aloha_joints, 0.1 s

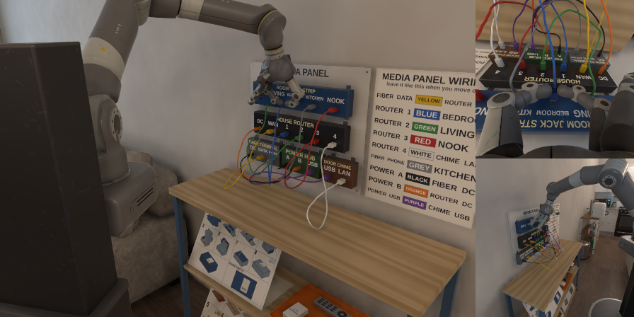R joints -14 48 -69 86 -103 -71 77, 669 -327 344, 32 -15 -94, 50 86 3, 8, tips 0 -17 158, 30 124 158, 0 14 160, -30 126 155. Torso joints 807. Base. Camera -561 -465 582, 92 23 -33, 23 -97 -3
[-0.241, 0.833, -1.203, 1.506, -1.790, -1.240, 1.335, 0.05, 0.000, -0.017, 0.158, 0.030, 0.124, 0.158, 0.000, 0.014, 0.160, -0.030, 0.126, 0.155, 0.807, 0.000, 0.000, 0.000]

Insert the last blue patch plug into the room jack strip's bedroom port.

[-0.222, 0.844, -1.192, 1.481, -1.784, -1.247, 1.344, 0.00, 0.000, -0.009, 0.153, 0.030, 0.127, 0.155, 0.000, 0.002, 0.154, -0.030, 0.126, 0.156, 0.807, 0.000, 0.000, 0.000]
